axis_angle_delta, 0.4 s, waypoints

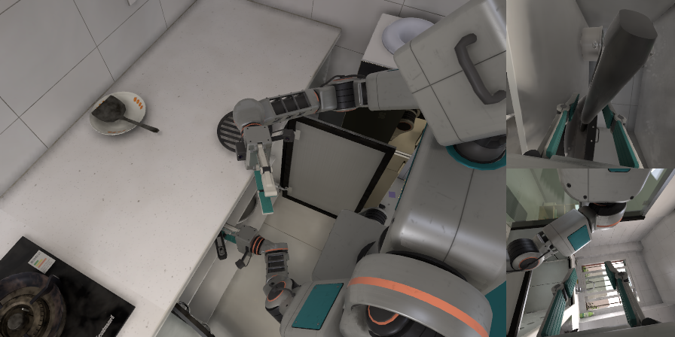R 391 154 632, -62 78 11, -2 -15 99, 60. L 633 119 106, 98 1 -18, 18 -19 97, 50. Camera 241 464 1333, 26 -44 -86, -88 -47 -3

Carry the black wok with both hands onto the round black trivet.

right position: 0.4 1.1 -0.2; rotation: 0.18 0.85 -0.50 6.0
left position: 0.3 -0.4 -0.1; rotation: 0.17 -0.19 0.97 6.2
